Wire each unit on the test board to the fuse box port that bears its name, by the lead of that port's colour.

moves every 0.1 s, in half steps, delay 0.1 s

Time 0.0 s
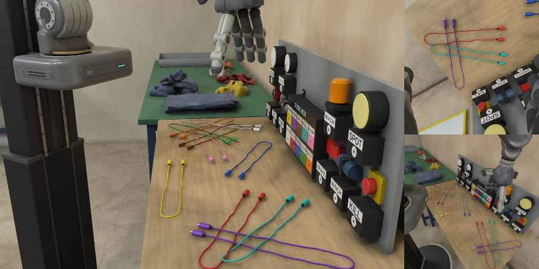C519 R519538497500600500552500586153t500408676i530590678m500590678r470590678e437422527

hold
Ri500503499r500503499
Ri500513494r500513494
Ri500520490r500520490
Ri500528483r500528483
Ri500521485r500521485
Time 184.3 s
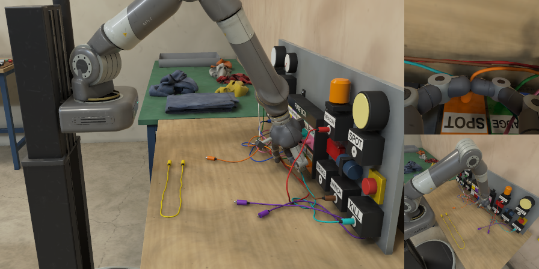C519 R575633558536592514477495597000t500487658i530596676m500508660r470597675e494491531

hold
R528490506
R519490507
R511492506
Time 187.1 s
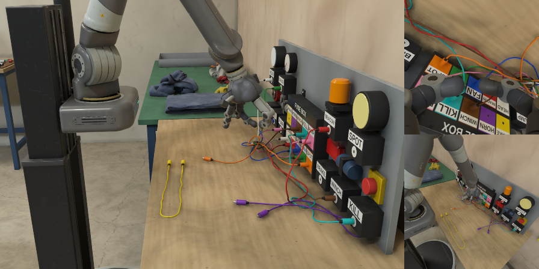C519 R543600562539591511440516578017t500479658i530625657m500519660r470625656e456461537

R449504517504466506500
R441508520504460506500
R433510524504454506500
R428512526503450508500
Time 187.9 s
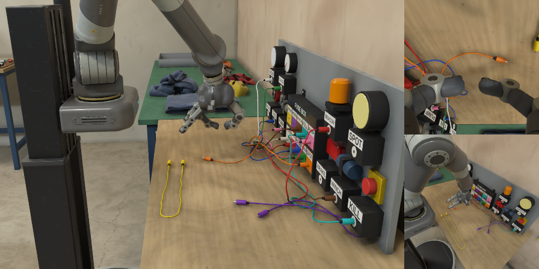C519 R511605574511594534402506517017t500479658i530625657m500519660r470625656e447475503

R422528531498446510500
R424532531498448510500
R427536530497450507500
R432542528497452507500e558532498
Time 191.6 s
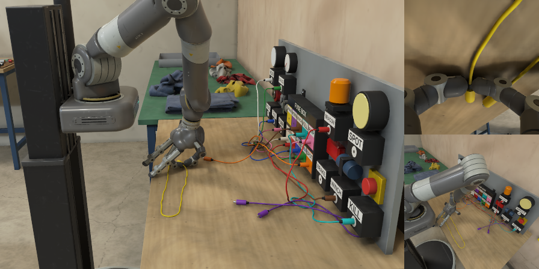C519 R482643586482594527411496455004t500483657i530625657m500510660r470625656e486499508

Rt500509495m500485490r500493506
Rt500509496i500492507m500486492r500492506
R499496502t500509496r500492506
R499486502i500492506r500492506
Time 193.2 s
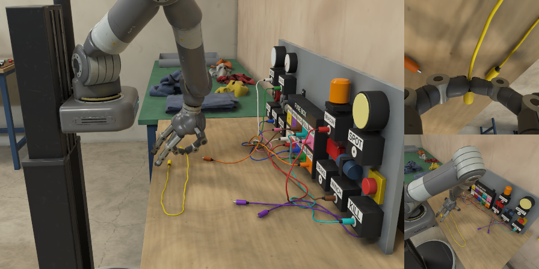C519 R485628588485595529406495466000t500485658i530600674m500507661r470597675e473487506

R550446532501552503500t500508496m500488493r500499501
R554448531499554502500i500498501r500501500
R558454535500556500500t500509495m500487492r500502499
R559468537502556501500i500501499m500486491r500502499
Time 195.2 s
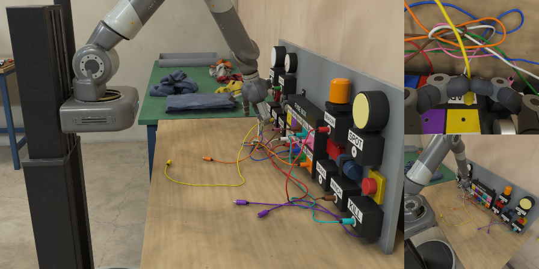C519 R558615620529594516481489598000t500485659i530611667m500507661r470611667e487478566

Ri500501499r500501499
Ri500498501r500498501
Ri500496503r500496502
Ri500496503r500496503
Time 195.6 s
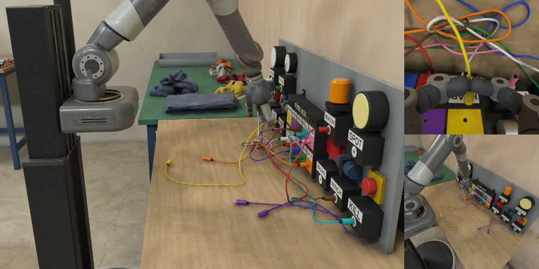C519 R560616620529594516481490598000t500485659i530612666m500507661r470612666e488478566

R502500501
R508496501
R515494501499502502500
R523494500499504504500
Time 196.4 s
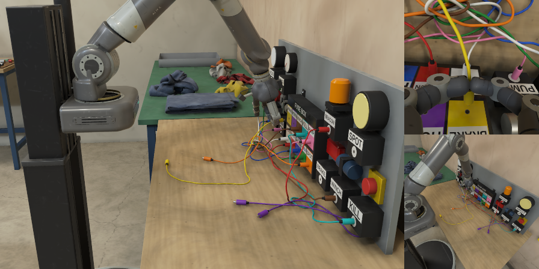C519 R567614621528595514484490598000t500485659i530609669m500507661r470608669e492482565

R519498501
R517494506
R517488511500500500500i500499501r500499500
R520488510i500499500m500493496r500500499
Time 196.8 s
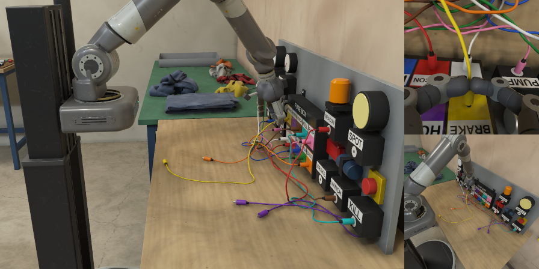C519 R570614621527595514484490598000t500485658i530609669m500507661r470608669e493483565

R526490505m500492496r500501500
R530492505t500506497r500501500
R530496505t500506496m500491495r500499501
R532494506t500507496m500490495
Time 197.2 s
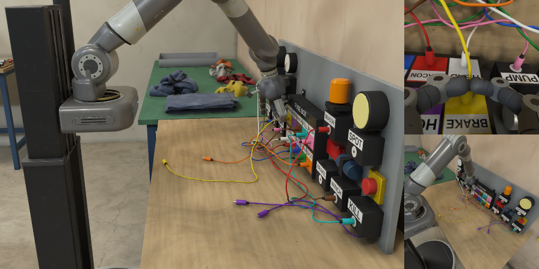C519 R572613622526596514484490598000t500485659i530607669m500507660r470609669e494485565

hold
R524494505t500508496i500499501m500489494r500499500
R514494503i500498501m500488494r500498501
R506496502e498498493
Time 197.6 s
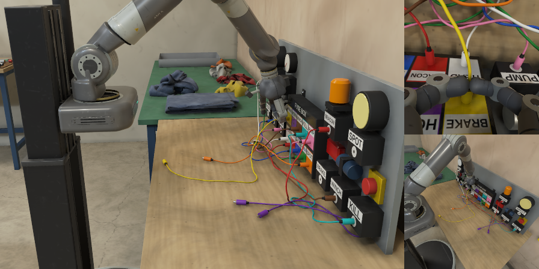C519 R572613622526596514485490598000t500485659i530607669m500507660r470607670e494485565

R499496502t500509495i500497502m500487493r500497502
R497496501i500497502m500486492r500497502
Rt500510494i500496503m500486491r500496502
hold
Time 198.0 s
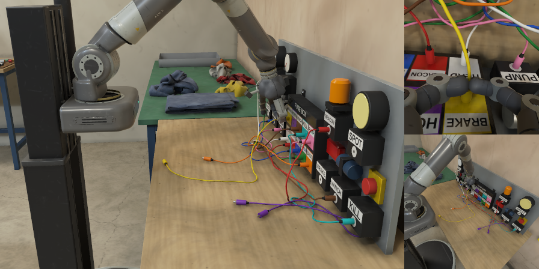C519 R572612622527595514484490598000t500485659i530604672m500506661r470603672e493484564

Rt500512493i500496502m500484490r500496502
Ri500496502r500497502
Rt500508494i500503498m500490492r500503498
R497498501t500501497i500516490m500501497r500516490
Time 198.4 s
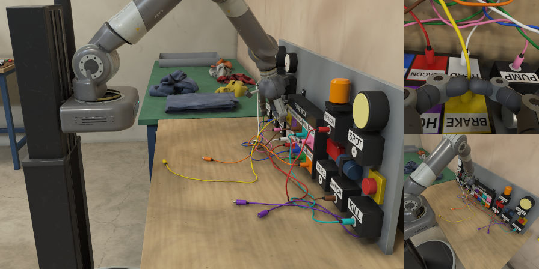C519 R572612622527595514484490598000t500485659i530599674m500506661r470600674e493484564

R496494500t500495499i500524484m500511499r500520486
R494490500t500494499m500512500r500516489
R492478499i500511491m500511501r500511492
R488464498m500505501r500506495
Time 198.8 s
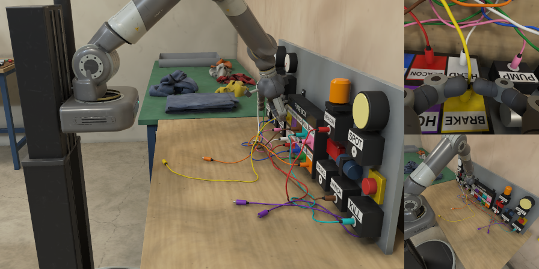C519 R570611622527595514483490598013t500480658i530622659m500516660r470619661e492482564

R474448496494500500500t500499500m500501500r500504497
R455440494485500499500i500503497
R446434495472500496500
R443434491460500493500
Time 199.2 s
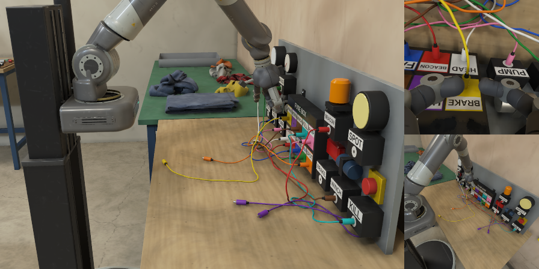C519 R565601622528595510483495598017t500479658i530622659m500519660r470625657e484475565

R437442485466488494500
R431458478482474497500
R439484469499462502500
R451510471511454504500
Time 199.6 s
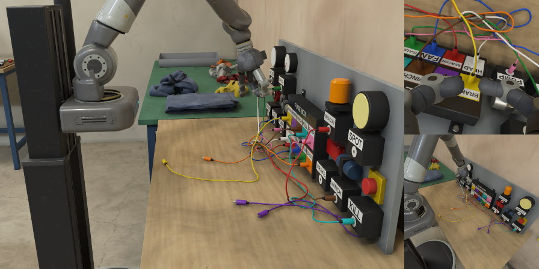C519 R551589618533594493474517595017t500479658i530622659m500519660r470625657e469465571

R459528474512454507500
R465536474512454509500
R469540475514454509500e515508444
R471548474515454512500e530518437
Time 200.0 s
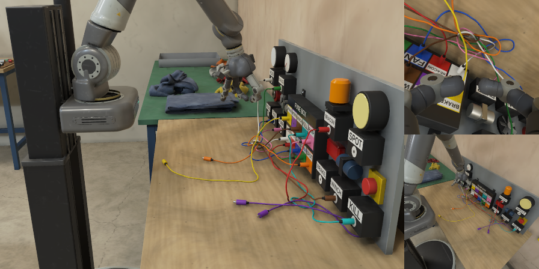C519 R541594612527595513439507579017t500479658i530622659m500519660r470625657e465462557

R473558475513454511500
R479558477511460511500
R484554481510468508500
R489546489505480504500
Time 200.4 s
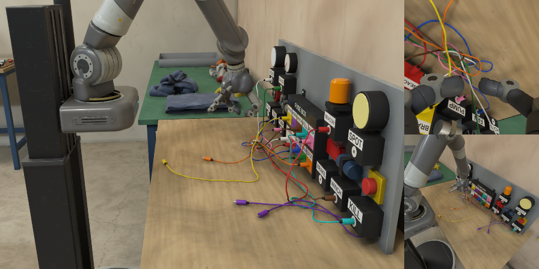C519 R535606607513595528417495556017t500479658i530622659m500519660r470625657e475471540

R495538496501492503500
R498522499
hold
R499500497500500500500
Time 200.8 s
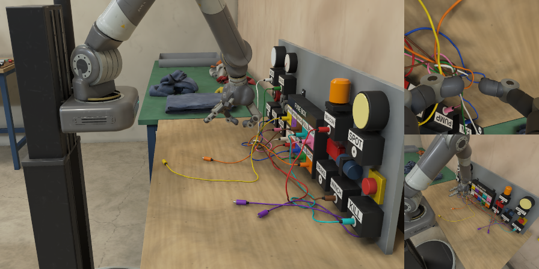C519 R534613606510595530414493550017t500479658i530622659m500519660r470625657e479474539

hold
hold
B492500500
B478500500
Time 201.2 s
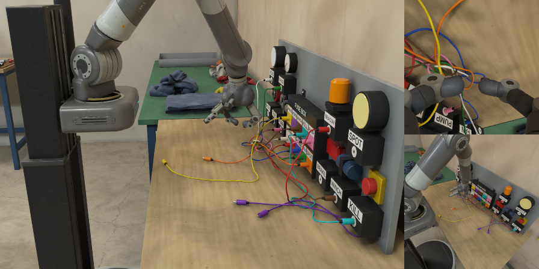C519 R534613606510595530414493550017t500479658i530622659m500519660r470625657e479474539

B463500501
B452500503
R497498501 B447500503
B448500502
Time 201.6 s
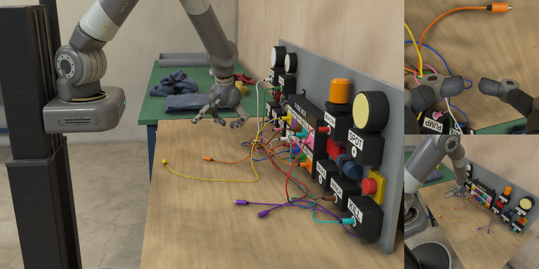C519 R520613605510595530414493551017t500479658i530622659m500519660r470625657e465474538

B455500501
B468500501
B484500501
hold
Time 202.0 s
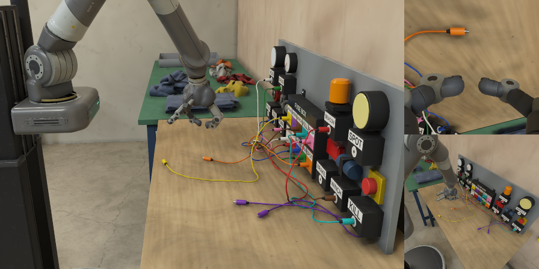C519 R498612604510595530414493550017t500479658i530622659m500519660r470625657e444474537

hold
hold
hold
hold
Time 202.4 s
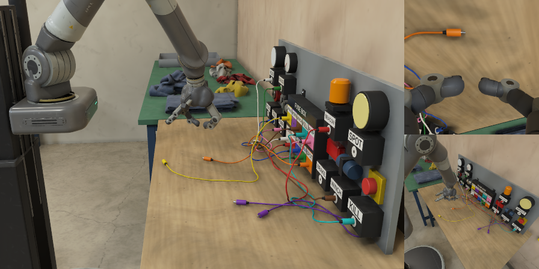C519 R499613605510595530414493550017t500479658i530622659m500519660r470625657e445474537

hold
hold
R488504493500490500500
R471508485500476500500
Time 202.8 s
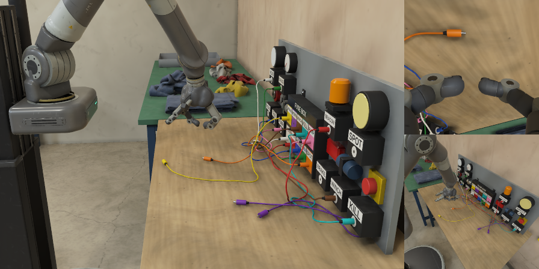C519 R499613604510595530413493549017t500479658i530622659m500519660r470625657e445474536

R455512477501464498500
R445516471501454498500
R436522465501448498500
R433524462501446498500
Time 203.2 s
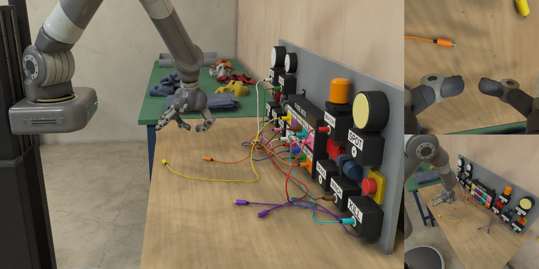C519 R490615600503595532404494526017t500479658i530622659m500519660r470625657e444476528

R432524464502446501500
R437524468502448501500
R446526473500456500500e503528458
R457524477500466500500e506532462
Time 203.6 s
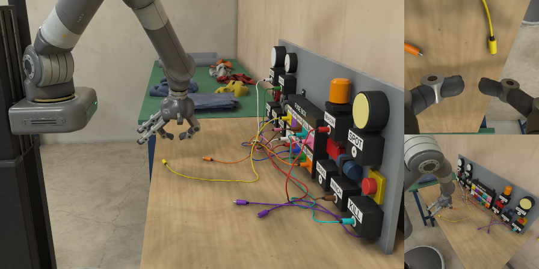C519 R474621591490594531402496481017t500479658i530622659m500519660r470625657e443484514

R468524484499476502500e509532465
R481520488499486502500e508530473
R491512495e506518485
R496504499
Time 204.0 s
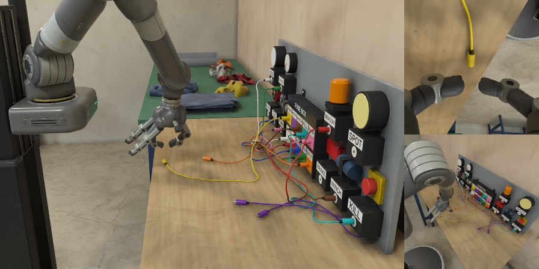C519 R467626588485594529406495466017t500479658i530622659m500519660r470625657e445490507

hold
hold
R499516502
R499534504501502498500
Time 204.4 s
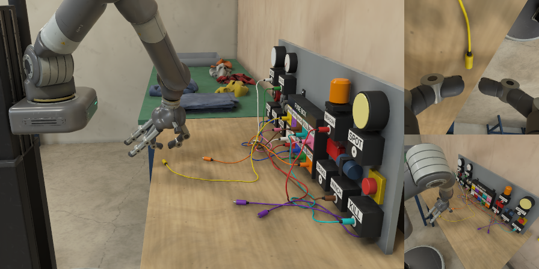C519 R467626588484594529406495466017t500479658i530622659m500519660r470625657e445490508

R499550504
R499556502
R500552500
R500542500
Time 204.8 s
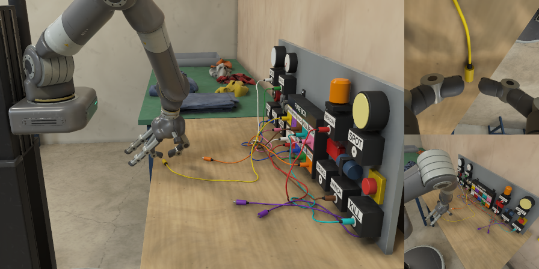C519 R467636588485594530406496467017t500479658i530622659m500519660r470625657e452495510

R500530500
R500518500
R501508498
Rt500500501
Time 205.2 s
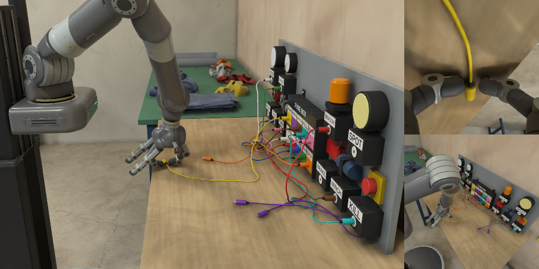C519 R467643588486594530406496467016t500479657i530622659m500519660r470625657e456499513

R498504499
hold
Rt500503501i500503497m500496500
Rt500504501m500495500
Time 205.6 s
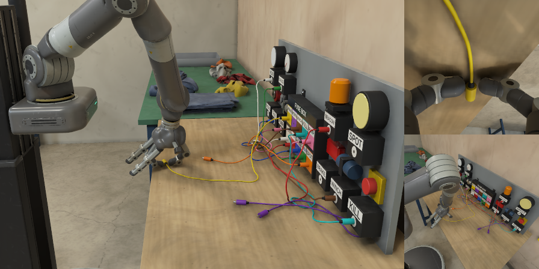C519 R467643588486594530406496467016t500480657i530622659m500519660r470625657e456498513

hold
Rt500503501i500503497m500495500
Rt500503501m500496500
Rt500498501m500499500
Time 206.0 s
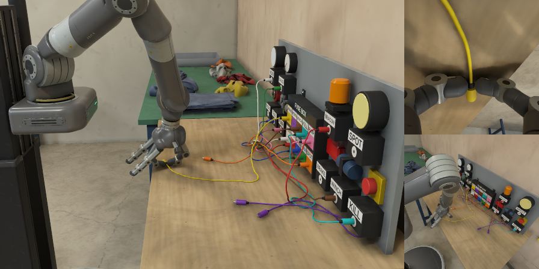C519 R467643588486595530406496467007t500483657i530621660m500514660r470625657e456498513

Rt500501499i500502498m500494497r500498502
Rt500505497i500498501m500489493r500494505
R498500499t500508496i500495504m500485491r500492507
R499486497i500493505r500492506
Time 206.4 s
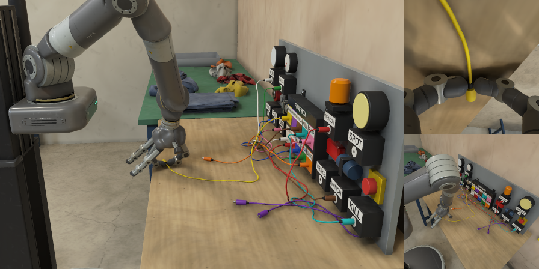C519 R467644588486595529406496467003t500484656i530617663m500510658r470621660e456499513

R504466495499502502500i500495504m500490495r500492506
R516444487499510502500t500504499i500496502m500495498r500492506
R528430476500520500500r500492505
R541428464500532500500t500505498m500493497r500492505
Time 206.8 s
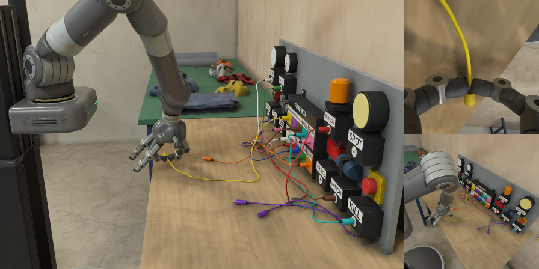C519 R469635586487595530404495472001t500485656i530607671m500509658r470612668e448492508

R551432455499538502500t500506498i500503498m500491496r500493504
R560438450501542503500t500507497m500489495r500493504
R564444449501544503500t500508496m500488493r500494503
R567450446499544502500t500510495m500486492r500495503
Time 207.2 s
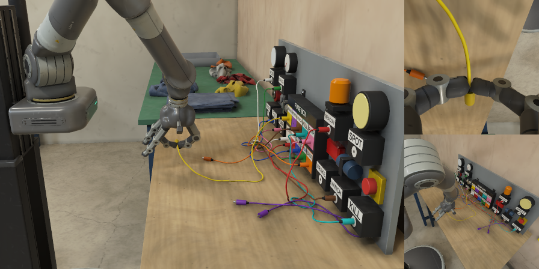C519 R481620576495595532400494501000t500485657i530604673m500509659r470602673e434485503

R567458446499544502500r500496502
R570476445500546500500r500496501
R574490445500546500500r500498501
R575500443499546502500r500497501
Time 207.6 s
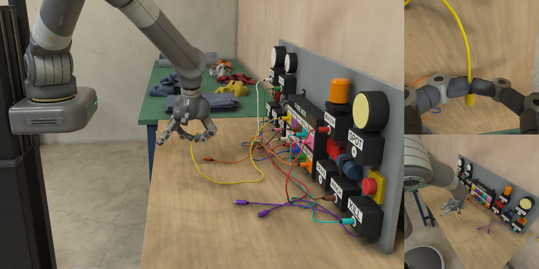C519 R494613566504595532405493531000t500486657i530605672m500509659r470597675e430482502

R577506443499546502500
R576512445500546500500
R578518446500544500500
R579524449500542500500
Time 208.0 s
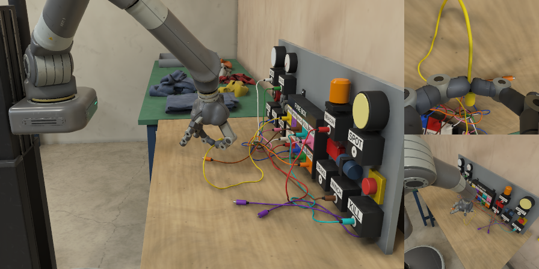C519 R513615552514595529425491565000t500486657i530605672m500509659r470594676e435486503

R579528449500542500500
R581530449498542499500
R582532452498540499500
R585536455500538500500
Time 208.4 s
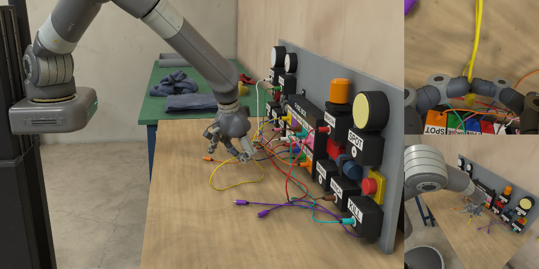C519 R531621541521595523449490585000t500486657i530605672m500509659r470594677e445493505

R587540456501536498500
R588542460499534497500
R585540468498530499500
R577534478498520499500
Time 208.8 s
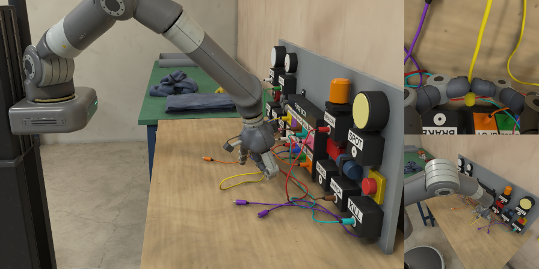C519 R551630531526595518474489596000t500486657i530605672m500509659r470594677e457504509

R566528484499510497500
R552520494499504497500
R537514499
R519508501
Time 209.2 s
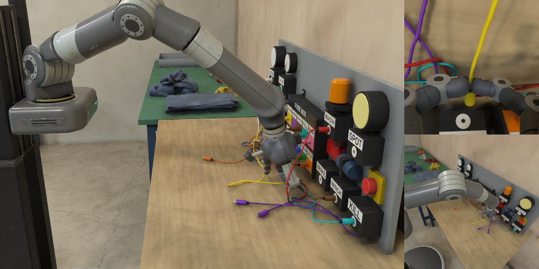C519 R564635528528595516481489598000t500486657i530605672m500509659r470594677e464514511

Rt500507497i500503498m500490495
Rt500504498m500494497r500499500
hold
Rm500493497r500501500
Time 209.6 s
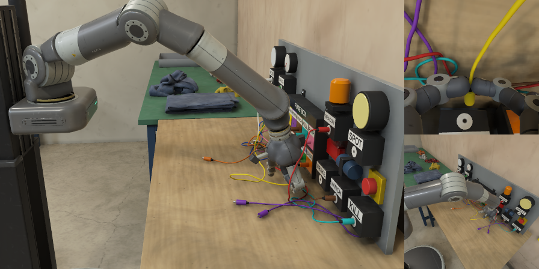C519 R565636528528595515481490598001t500486658i530605672m500509659r470593677e465515511

Rr500501500
hold
hold
hold
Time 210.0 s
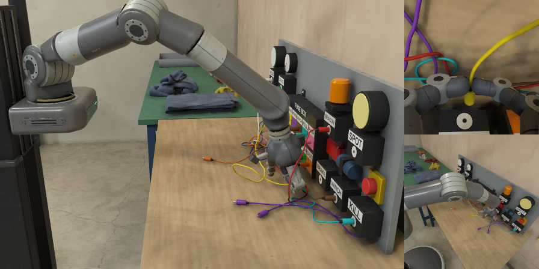C519 R565636528528595515481490598001t500485658i530605672m500510659r470594676e465515511

hold
hold
hold
hold
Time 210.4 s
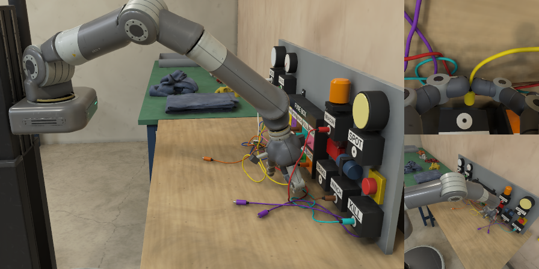C519 R565636528528595515481490598001t500485658i530605672m500509659r470594676e465515511

hold
hold
hold
hold
